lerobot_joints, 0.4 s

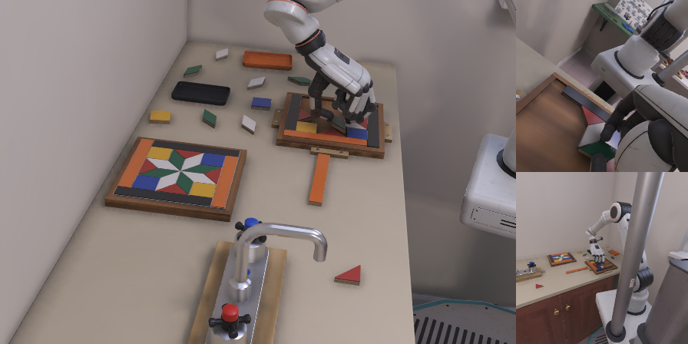R joints -13 28 95 -39 116 140, 485 81 30, -1 1 -100, -97 -24 1, 12, tips 25 42 155, 25 88 157, 9 64 89, -15 60 80, -31 60 72. Torso joints 495. Base. Camera 167 1438 768, 29 -79 -54, -92 -39 7
{"j1.pos": -13.4, "j2.pos": 27.8, "j3.pos": 95.0, "j4.pos": -38.7, "j5.pos": 116.3, "j6.pos": 140.4, "grip.pos": 9, "thumb_x.pos": 24.7, "thumb_y.pos": 42.4, "thumb_z.pos": 154.9, "index_x.pos": 25.2, "index_y.pos": 88.0, "index_z.pos": 156.9, "middle_x.pos": 9.1, "middle_y.pos": 63.7, "middle_z.pos": 89.0, "ring_x.pos": -14.6, "ring_y.pos": 60.2, "ring_z.pos": 80.0, "little_x.pos": -31.2, "little_y.pos": 59.5, "little_z.pos": 72.4, "t1.pos": 494.5, "forward.pos": 0.0, "left.pos": 0.0, "turn_left.pos": 0.0}

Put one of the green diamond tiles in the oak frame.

{"j1.pos": -13.6, "j2.pos": 27.8, "j3.pos": 96.1, "j4.pos": -37.2, "j5.pos": 114.0, "j6.pos": 142.4, "grip.pos": 0, "thumb_x.pos": 24.7, "thumb_y.pos": 50.4, "thumb_z.pos": 151.9, "index_x.pos": 26.2, "index_y.pos": 81.0, "index_z.pos": 153.9, "middle_x.pos": 9.1, "middle_y.pos": 63.7, "middle_z.pos": 88.9, "ring_x.pos": -14.6, "ring_y.pos": 61.2, "ring_z.pos": 79.0, "little_x.pos": -30.5, "little_y.pos": 58.9, "little_z.pos": 72.0, "t1.pos": 494.5, "forward.pos": -0.3, "left.pos": 0.1, "turn_left.pos": 0.0}
